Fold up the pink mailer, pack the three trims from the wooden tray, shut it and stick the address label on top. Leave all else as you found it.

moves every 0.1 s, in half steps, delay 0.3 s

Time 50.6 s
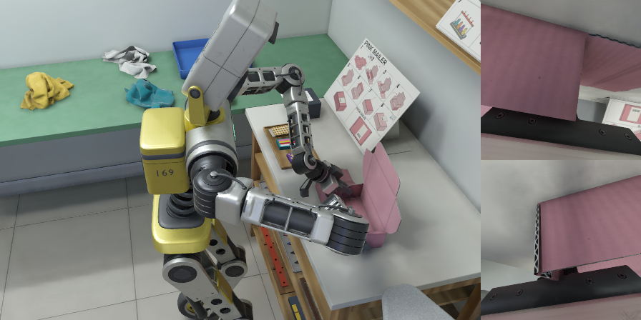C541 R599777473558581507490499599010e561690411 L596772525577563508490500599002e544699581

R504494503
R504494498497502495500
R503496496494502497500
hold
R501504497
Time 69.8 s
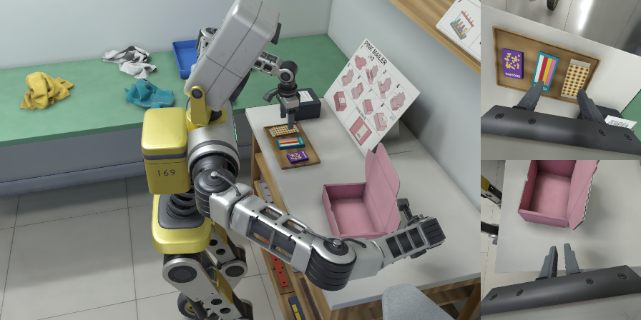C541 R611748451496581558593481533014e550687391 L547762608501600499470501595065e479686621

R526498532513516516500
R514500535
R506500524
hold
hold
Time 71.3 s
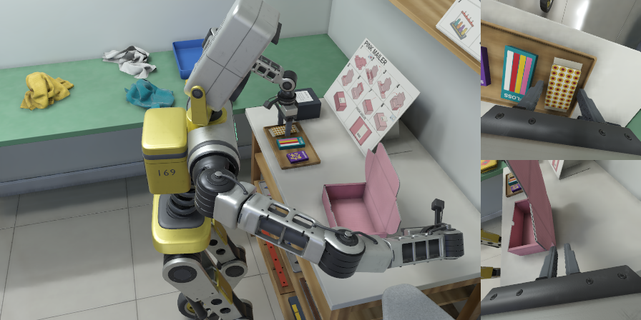C541 R620747461494568573600499509014e556693401 L547776613500600500470500595065e484687621

hold
hold
hold
hold
L500508500
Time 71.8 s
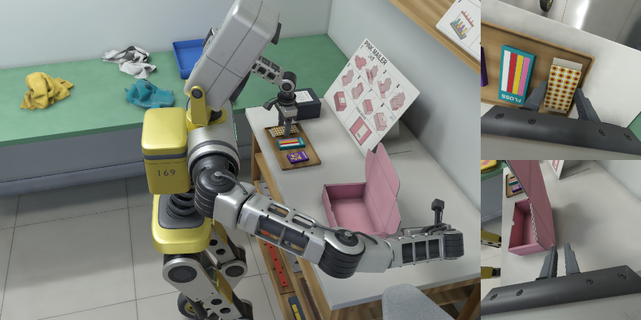C541 R620747461494568573600499509014e556693401 L547776613500600500470500595054e484687621

L500512500500500500494
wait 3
L499512498
hold
L501506497
L507474487
L515442472
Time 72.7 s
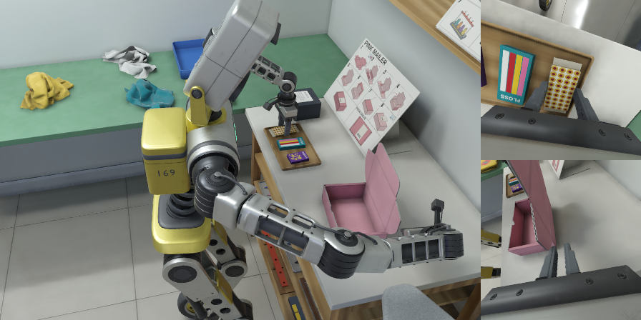C541 R620747460494568574600499509014e556693401 L547776613500600501470499595051e484687621

L530442446500502500500
L543464423500504500500
L551480412498506501500
L550484410498508501500e577488484
L550486410500510500500e582486479
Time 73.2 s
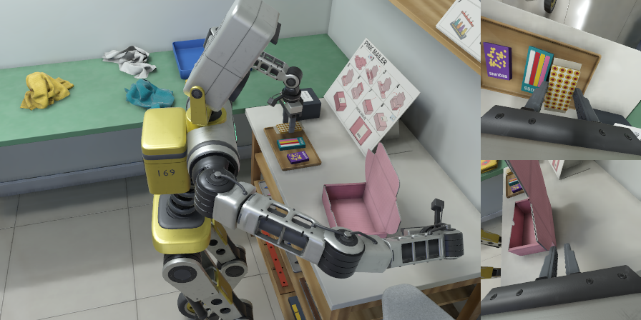C541 R620747461494568573600499509014e556693401 L553766602500600500472500596050e488685620

L553486411500508500500e582488475
L551486412500508500500e579490470
L550484410499508498500e578490463
L550484410499510498500e577490457
L551484412500510500500e576488451
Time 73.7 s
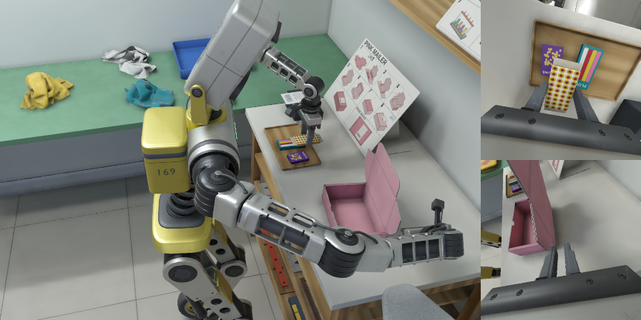C541 R620747461494568573600499509014e556693401 L567762578499600500479500598050e510682614

L551486412500508500500
L551486412500508500500
L548486411500508500500
L547486409497508499500
L541488406499506498500e555494428
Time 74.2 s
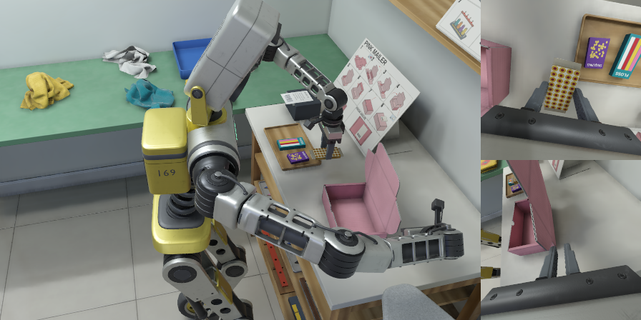C541 R620747461494568573600499509014e556693401 L581758554499600501487499599050e531680600

L531492404
L520494401
L512500399
L509500398
L507500397e528502417
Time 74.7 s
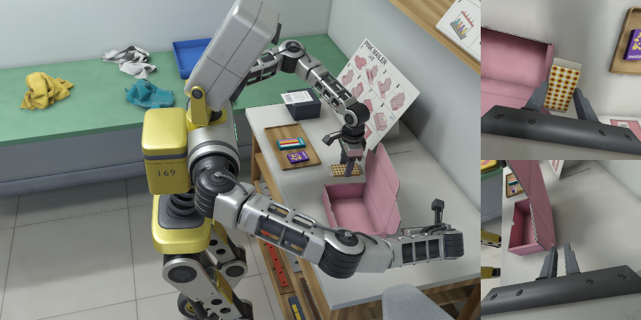C541 R620747461494568573600499509014e556693401 L591755528500600500491499600050e546680580

L507500397e524504413
Re501494502 L507502399e516510410
L507520406e512522412
L507532419e506528418
L502526453
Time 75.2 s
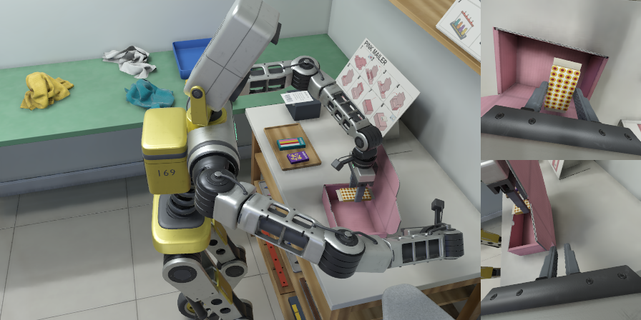C541 R620747461494568573600499509014e556693401 L593755500500600501491499600050e554683557

L501508486
hold
hold
hold
hold
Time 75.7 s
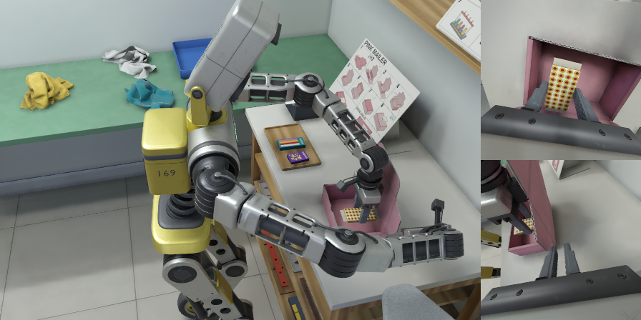C541 R620747461494568573600499509014e556692401 L594760489500600500491500600050e554687546

hold
L498498501
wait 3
L502540499
L503578501
L503584501
